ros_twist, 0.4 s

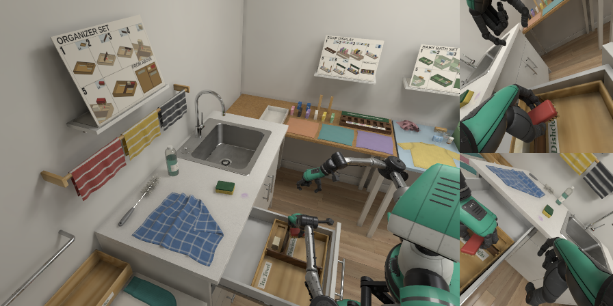R 505 -281 226, 0 1 -100, 98 19 0, 39, tips 15 9 116, 15 84 117, 6 43 74, -10 40 66, -22 39 59. L 499 -115 107, -1 1 -100, -43 90 1, 32, tips 15 -23 124, 24 -70 125, 6 -70 125, -10 -43 56, -22 -41 51. Base. Camera 486 764 1164, 31 -74 -59, -92 -40 1

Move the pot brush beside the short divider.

right_twist: {linear: {x: 0.000, y: 0.000, z: 0.000}, angular: {x: 0.00, y: 0.00, z: 0.00}}
right_gripper: {position: 0.040}
right_thumb: {thumb_x: 0.000, thumb_y: 0.000, thumb_z: 0.000}
right_index: {index_x: 0.000, index_y: 0.000, index_z: 0.000}
right_middle: {middle_x: 0.000, middle_y: 0.000, middle_z: 0.000}
right_ring: {ring_x: 0.000, ring_y: 0.000, ring_z: 0.000}
right_little: {little_x: 0.000, little_y: 0.000, little_z: 0.000}
left_twist: {linear: {x: 0.054, y: -0.004, z: 0.017}, angular: {x: 0.00, y: 0.00, z: 0.66}}
left_gripper: {position: 0.017}
left_thumb: {thumb_x: 0.000, thumb_y: 0.000, thumb_z: 0.000}
left_index: {index_x: 0.000, index_y: 0.000, index_z: 0.000}
left_middle: {middle_x: 0.000, middle_y: 0.000, middle_z: 0.000}
left_ring: {ring_x: 0.000, ring_y: 0.000, ring_z: 0.000}
left_little: {little_x: 0.000, little_y: 0.000, little_z: 0.000}
cmd_vel: {linear: {x: 0.000, y: 0.000}, angular: {z: 0.000}}
